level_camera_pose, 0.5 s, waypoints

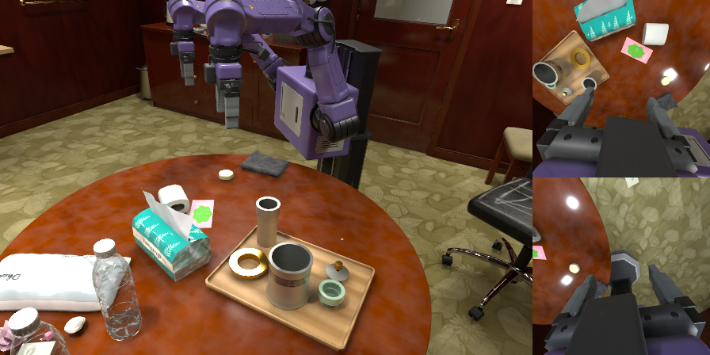R -258 342 1218, 0 100 0, -32 0 95, 94. L -79 300 777, 0 100 0, -29 0 96, 94. Base. Camera 614, 2 51 86, 100 -4 0
R435585554500600500468500595094 L480575444500600500471500596094 B500500500

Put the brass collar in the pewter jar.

L492610410500600500479500598094
